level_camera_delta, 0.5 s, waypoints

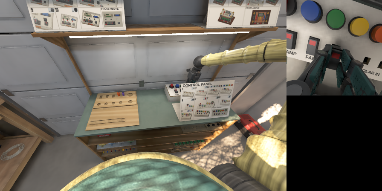R 417 542 683, -1 100 0, 99 1 10, 21. Base. Head -10 44. Camera 1520, 0 69 72, 100 0 0

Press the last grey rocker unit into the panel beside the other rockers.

R500509500500500500488 B500500500
